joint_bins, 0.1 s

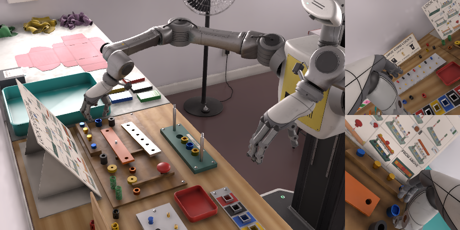R joints 75 68 -72 70 -106 54 -158, 769 -405 48, 0 -14 -99, 100 0 0, 40, tips 14 23 134, 26 78 136, 7 79 135, -11 44 71. L joints 76 93 -38 134 90 -87 63, 518 319 296, 0 0 -100, -100 0 0, 104, tips 9 10 133, 25 -112 135, 7 -113 135, -11 -113 131. Torso joints 572. Base. Camera 1088 926 882, -37 -76 -53, -90 44 0

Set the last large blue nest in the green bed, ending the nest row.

127 127 128 128 127 127 129 74 128 128 128 128 128 128 128 127 128 128 128 128 128 128 128 128 128 128 128 255 128 128 128 128 128 128 128 128 128 128 128 128 128 128 128 128
